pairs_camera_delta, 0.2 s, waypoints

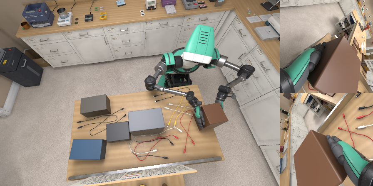R 522 177 940, 95 28 12, -30 94 18, 30, tips 55 104 74, 28 144 96, 5 154 101, -17 145 97, -39 123 85. L 533 172 947, -80 59 7, -59 -78 -23, 30, tips 54 -104 75, 27 -144 97, 5 -154 101, -18 -145 97, -39 -122 85. Base. Camera 1110, -5 -42 -90

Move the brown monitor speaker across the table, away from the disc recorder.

R: position x=+23 y=+50 z=-37 rotation rx=-1.6 ry=-1.3 rz=-3.4 grip=-2 thumb thumb_x=+5 thumb_y=-3 thumb_z=+1 index index_x=+0 index_y=-3 index_z=+3 middle middle_x=+2 middle_y=-9 middle_z=+9 ring ring_x=+2 ring_y=-10 ring_z=+10 little little_x=+0 little_y=-4 little_z=+5 | L: position x=-13 y=+57 z=-36 rotation rx=-0.9 ry=+0.7 rz=+0.6 grip=-3 thumb thumb_x=+10 thumb_y=+6 thumb_z=+2 index index_x=+1 index_y=+5 index_z=+5 middle middle_x=+1 middle_y=+8 middle_z=+8 ring ring_x=+0 ring_y=+6 ring_z=+7 little little_x=+0 little_y=+3 little_z=+4 | base forward=+0 left=+0 turn_left=+0.0
